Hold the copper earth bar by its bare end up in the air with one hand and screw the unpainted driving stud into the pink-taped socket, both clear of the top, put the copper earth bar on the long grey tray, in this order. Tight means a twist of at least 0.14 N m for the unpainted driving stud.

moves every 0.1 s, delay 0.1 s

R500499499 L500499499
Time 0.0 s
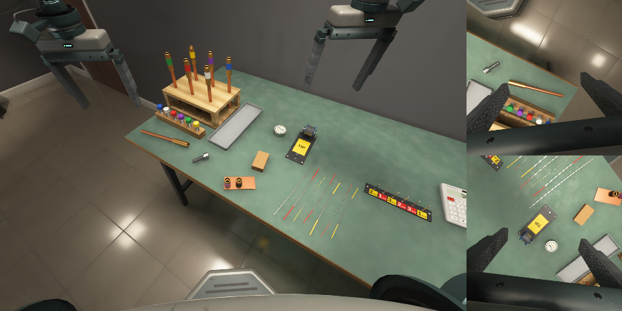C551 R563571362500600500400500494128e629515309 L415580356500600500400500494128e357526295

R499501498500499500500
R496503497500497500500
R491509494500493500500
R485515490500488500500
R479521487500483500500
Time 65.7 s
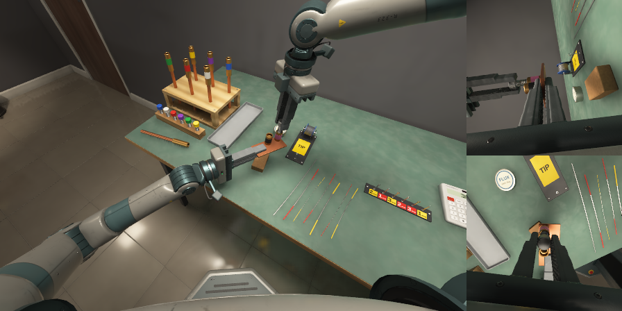C551 R536601358499600499523499403023e608507321 L523616349589501545499600499006e391634278

R500498499500525501511
R500499499
R500499499
R500500498
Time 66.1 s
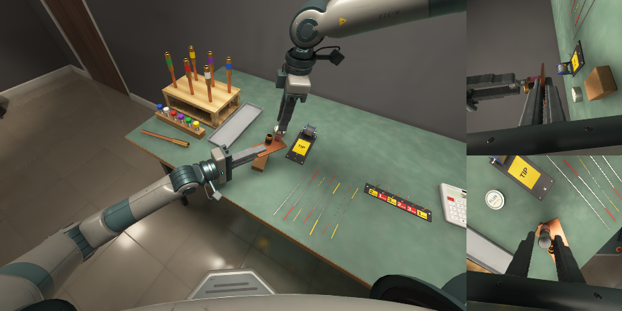C551 R536600359498600499491499400034e607504320 L524616349589501545499600499006e391634278

R500500498500496500500
R500500498500477500500e500505503
R500499499501455500500
R499499499501438500500
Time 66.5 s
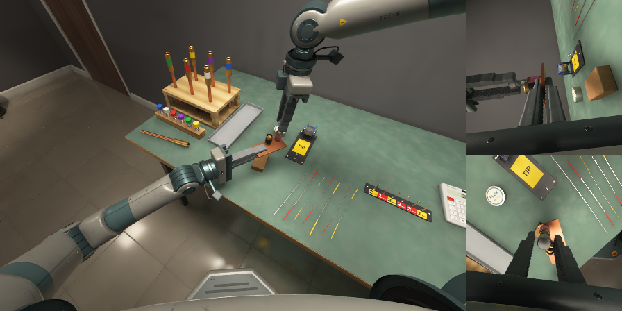C551 R536601358498600499506499400034e608505320 L523616349589501545499600499006e391634278

R499499499501432501500
R500499499501430501500e506518505
R500499499501430501500
R500499498501430501500
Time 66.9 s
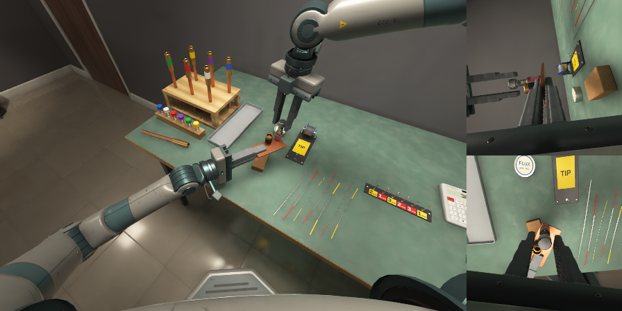C551 R536601359498600499575500434034e610510322 L523617349589501545499600499006e391634278

R499499498502430501500
R500499499502430501500e504515504
R500499499502430501500
R500499498501430501500
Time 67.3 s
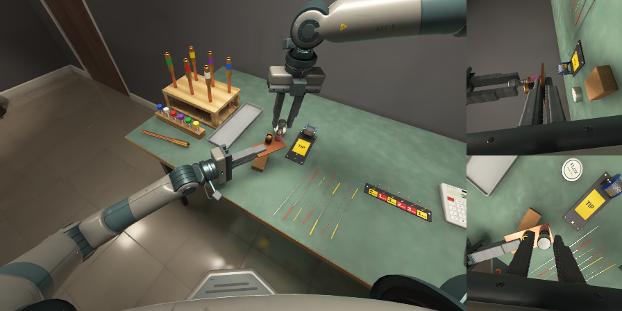C551 R536601358498600499599502512034e612516323 L523616349589501545499600499006e391634278

R499499498501430501500e501513504
R499499499501430501500
R500499499501430501500
R500499499501430501500e500512504
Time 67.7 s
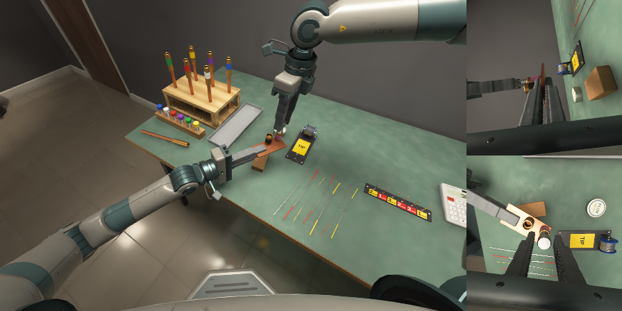C551 R536600358498600498558502581034e613520324 L523616349589501545499600499006e391634278

R500500499502430501500
R500499499502430501500
R499499498502430500500e500510503
R500499498501430500500
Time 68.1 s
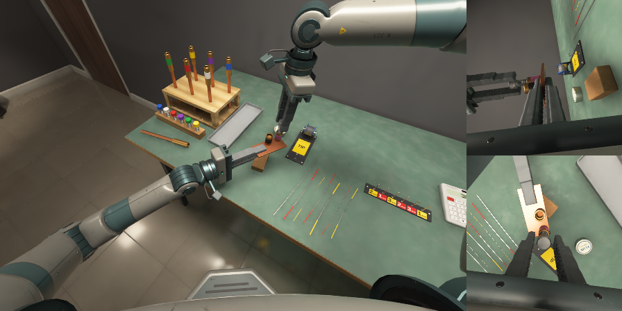C551 R536601358498600499479501598034e614524324 L523616349589501545499600499006e391634278

R499499499501429500500
R499499499501429501500e500511503
R500499499501430501500
R500499499501430501500
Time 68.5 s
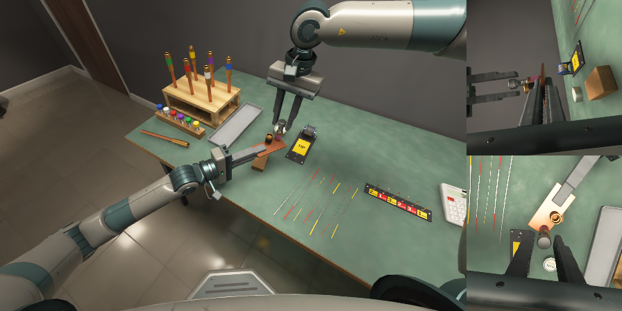C551 R536600358499600499413499550034e614527325 L523616349589501545499600499006e391634278

R500499499501430500500e499509503
R500499499502430500500
R499499499502430501500
R499499498501430501500e500509502
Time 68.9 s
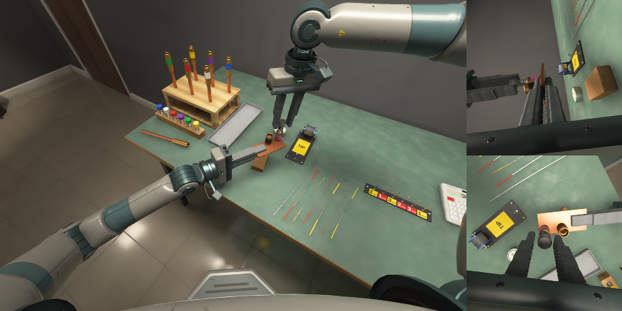C551 R536601358499600499405499469034e615530326 L523616349589501545499600499006e391634278

R500499499501434501500
R500499499501453500500
R500499499501475500500
hold
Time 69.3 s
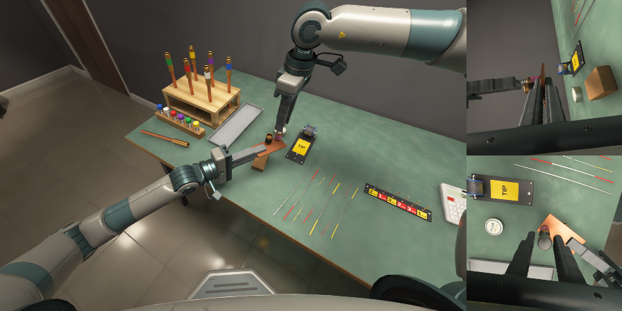C551 R536601358498600499446498416034e615533326 L523616349589501545499600499006e391634278

hold
hold
hold
R499499499500500500466
R499500499500504500500
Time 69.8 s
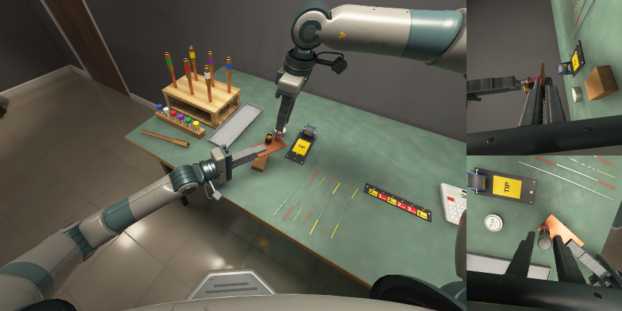C551 R536601358498600499450499414034e615534326 L523616349589501545499600499006e391634278

R500499499500523499500
R500499499499546499500e498494500
R500499499499562499500
R499499499499568499500
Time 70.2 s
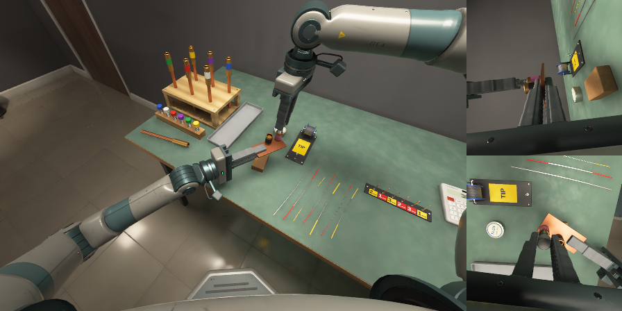C551 R536601358499600499432498427023e615533326 L524616349589501545499600499006e391634278

R499499498499569499500e497491500
R499499499499570500500
R499499499499570500500
R499499499499570500500e498491499
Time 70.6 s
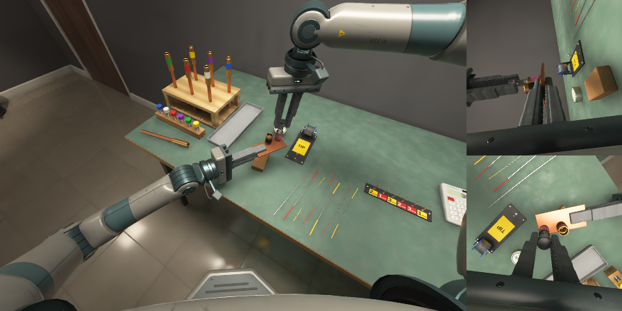C551 R536601358499600499400499500023e615530325 L523616349589501545499600499006e391634278

R500498499499570500500
R500498499499571500500
R499498499499571500500e499493499
R499498499499570500500
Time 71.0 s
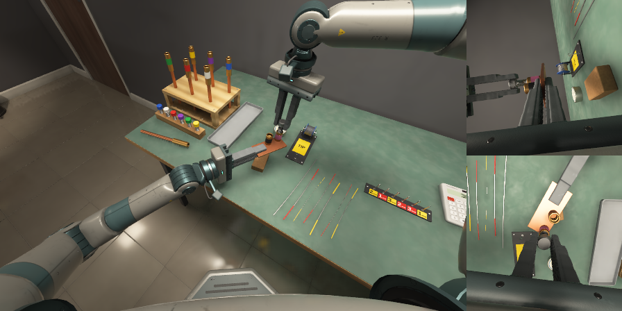C551 R536601358499600499433500574023e614527325 L524616349589502545499600499006e391634278

R499499499499570500500e498489498
R499499499499570500500
R500498499500570500500
R500498499500570500500e498490498
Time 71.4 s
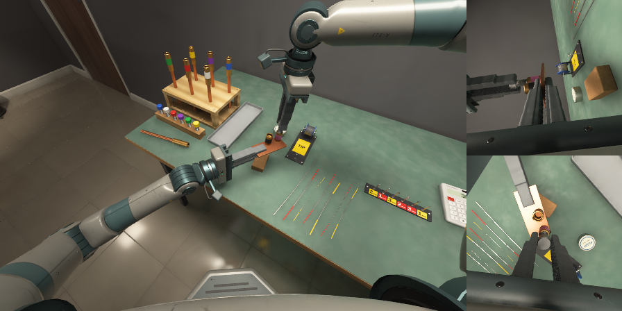C551 R536601358499600499510502600023e613523324 L523616349589502545499600499006e391634278

R500498499500570500500
R499498499500571500500e497488498
R499499499499571500500
R499498499499570500500e495487498
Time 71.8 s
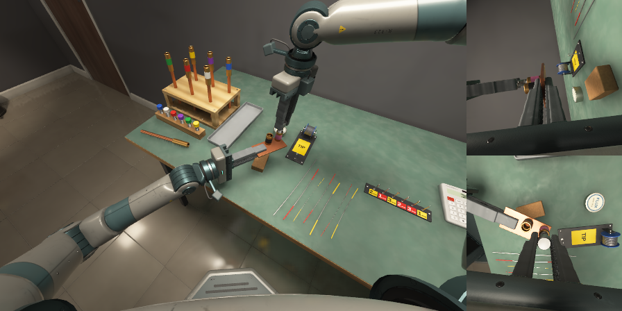C551 R536601358499600499580502560023e613519324 L524616349589501545499600499006e391634278

R499499499499570500500
R499498499500570500500
R499498499500570500500e495487497
R500498499500570500500
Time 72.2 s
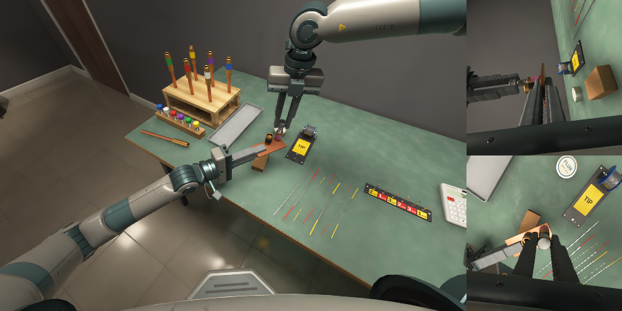C551 R536601358499600499598501481023e611515323 L523616349589501545499600499006e391634278

R500498499499570500500
R499498499499570500500e492485498
R499498499499570500500
R499498499499567499500
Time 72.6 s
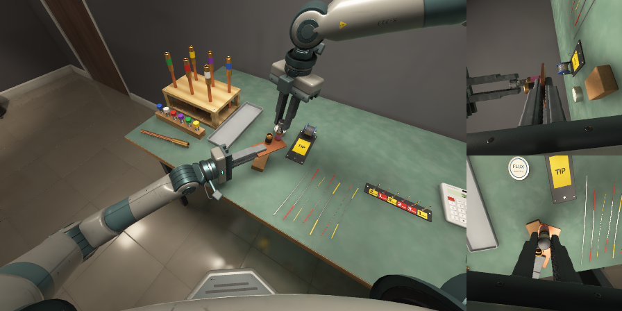C551 R536601358499600499552500414023e609510321 L523616349589501545499600499006e391634278

R499499499500548500500
R500499499500525500511
hold
R500500498500498500500
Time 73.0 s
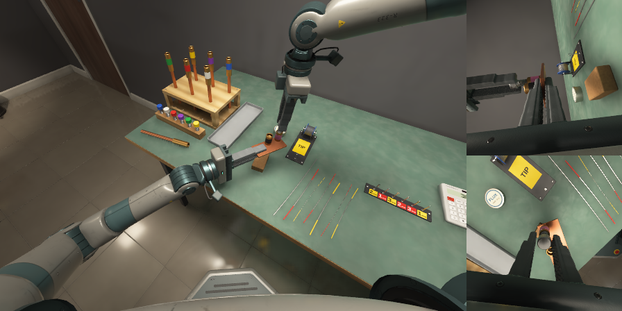C551 R536601359499600499493499400034e607505321 L524616349589501545499600499006e391634278

R500500498500477500500
R499500498501455500500e504512504
R500499499501438501500
R500499499501432501500
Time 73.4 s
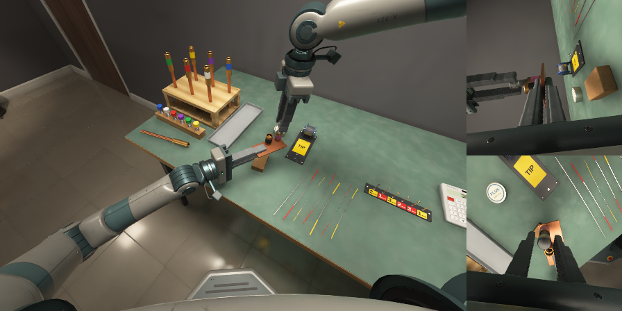C551 R536601358499600499514499401034e608507321 L524616349589501545499600499006e391634278

R500499499501430501500e506516504
R500499499502430501500
R499499499502430501500
R500499499502430500500
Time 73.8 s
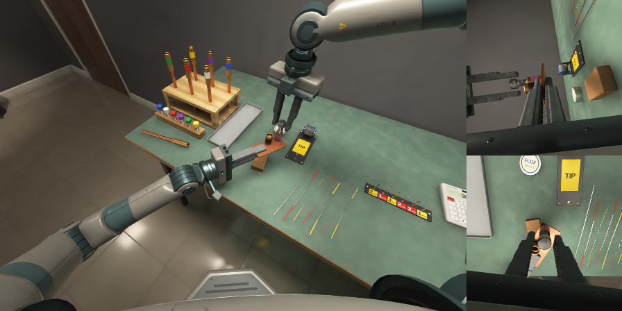C551 R536601358498600499582501442034e610512322 L523616349589501545499600499006e391634278

R500500499501430500500e503514504
R500499499501430500500
R499499499501430501500
R499499498501430501500e503513503
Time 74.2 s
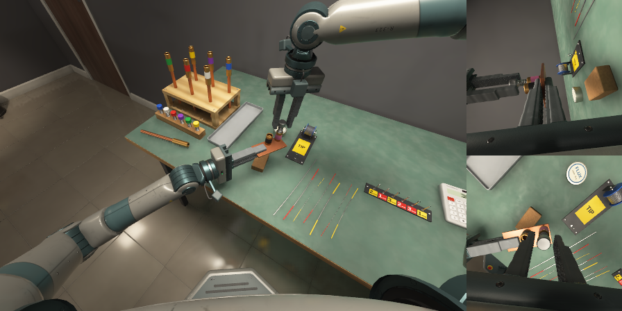C551 R536601359499600499598502522034e612517323 L523616349589501545499600499006e391634278

R499499498501430501500
R500499499502430501500
R500499499502430501500e502512503
R500499499501430501500
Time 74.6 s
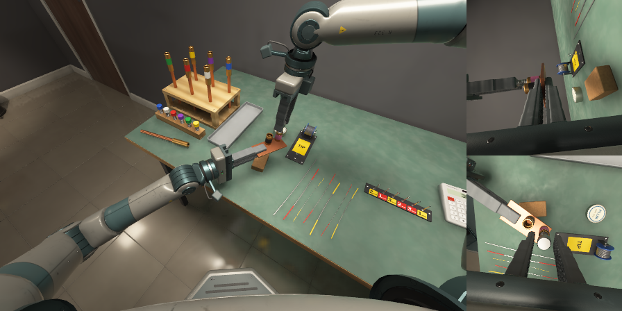C551 R536601358498600499549502587034e613522324 L523616349589501545499600499006e391634278

R500499498501429500500
R499499498501429500500e500510503
R499499499502430500500
R499499499501430501500
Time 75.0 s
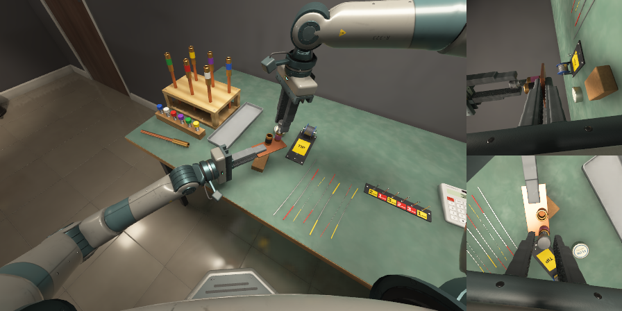C551 R536601358498600499468501595034e614526325 L523617349589501545499600499006e391634278

R500499499501430501500e500511503
R500499499501430501500
R500499498502430500500
R499499498502430500500e498508503
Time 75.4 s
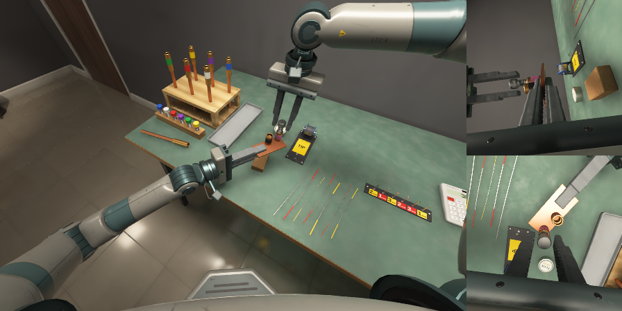C551 R536601358498600499409499541034e615529325 L523616349589501545499600499006e391634278

R500499499502430500500
R500499499501430500500
R500499499501430500500e500508502
R499499499501434500500
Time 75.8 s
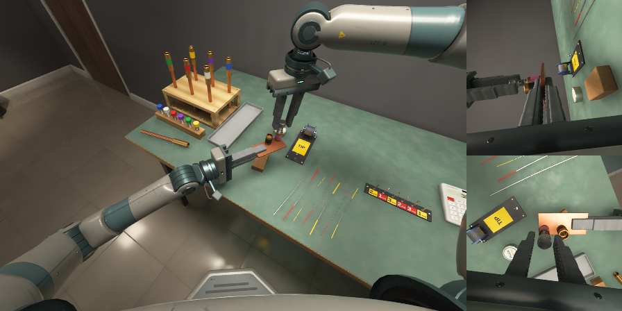C551 R536601358498600499409498460034e615532326 L523616349589501545499600499006e391634278

R499499499501453500500
R499499499501475500500
hold
R500499499500498500500
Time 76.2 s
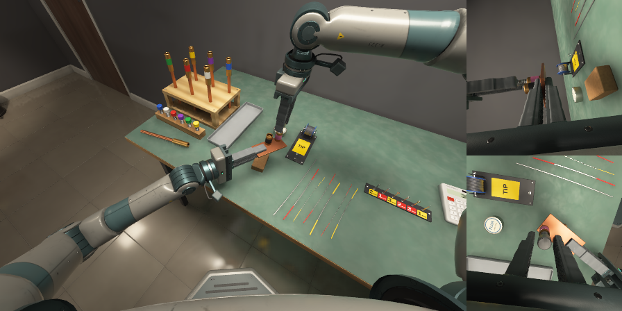C551 R536601358499600499448498414034e615534326 L523616349589501545499600499006e391634278

hold
hold
hold
R500499498500500500466
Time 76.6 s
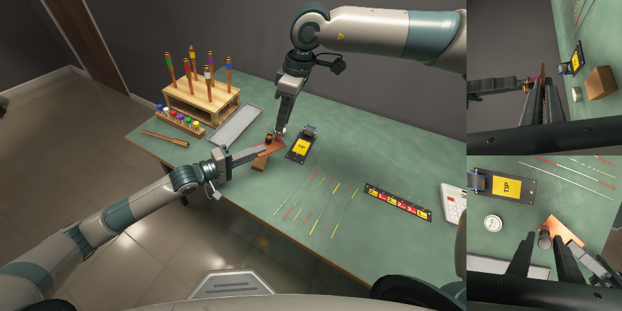C551 R536601359499600499450498414034e615534326 L523616349589501545499600499006e391634278

R500498498500504500500
R500498498500523500500
R500498499500546500500e498495500
R500499499499562499500
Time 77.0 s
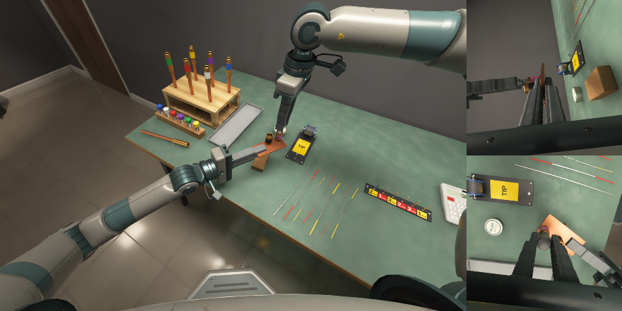C551 R536601358499600499438498422023e615534326 L524616349589501545499600499006e391634278

R499499499499568499500e497490500
R499499499499570499500
R500498499499570499500
R500498499499570499500e498491499
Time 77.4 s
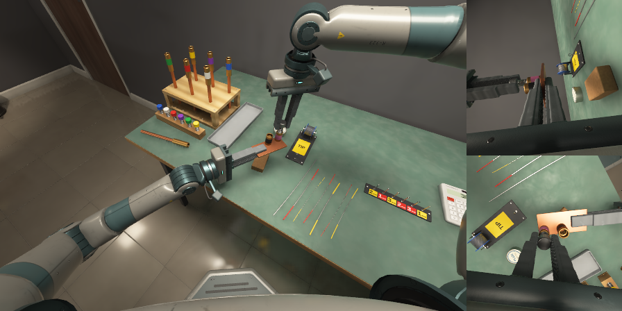C551 R536602358499600499401499490023e615531326 L524616349589501545499600499006e391634278

R500498499499570500500
R500498499499570500500
R499498499499570500500e498491499
R499498499499570500500
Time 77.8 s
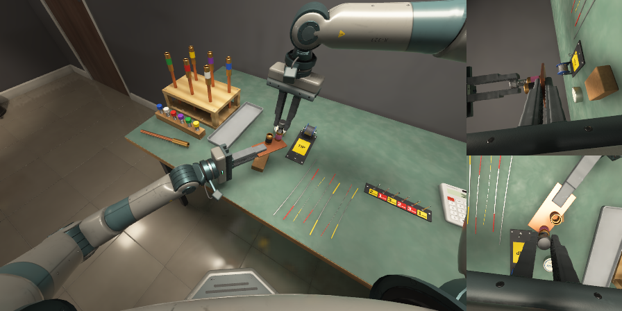C551 R536601358499600499425500566023e614528325 L524616349589501545499600499006e391634279

R499498499499570500500
R499498499499571500500e497491499
R500498499499571500500
R500498499499570500500
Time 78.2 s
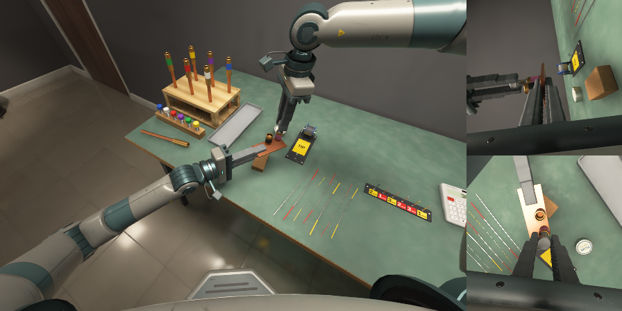C551 R536601358499600499499501600023e614525325 L524616349589501545499600499006e391634278

R500498499499570500500e497489498
R500498498499570500500
R500497498499570500500
R499497499499570500500e496488498
